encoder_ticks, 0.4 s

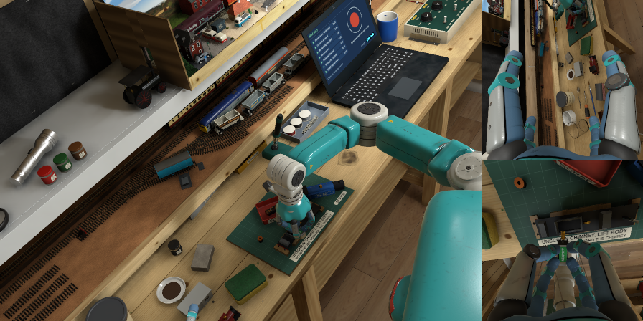R joints 72 51 -55 107 -93 101 49, 439 -193 80, 0 0 -100, -94 -34 0, 16, tips 0 -13 123, 17 0 124, 0 17 124, -16 0 124. L joints 52 70 0 107 -68 81 -125, 446 269 347, 39 -76 -52, -91 -24 -34, 126, tips 0 73 123, 73 0 123, 0 -73 123, -73 0 123. Torso joints 438. Base. Camera 84 495 1090, 41 -60 -68, -90 -38 -20
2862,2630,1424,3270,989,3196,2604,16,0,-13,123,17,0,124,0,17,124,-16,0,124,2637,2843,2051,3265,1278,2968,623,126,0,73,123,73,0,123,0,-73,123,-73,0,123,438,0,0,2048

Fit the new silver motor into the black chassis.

2889,2656,1386,3244,1009,3164,3045,2,0,-4,118,1,0,116,0,2,116,-1,0,116,2639,2843,2050,3265,1278,2968,623,126,0,73,123,73,0,123,0,-73,123,-73,0,123,438,0,0,2048
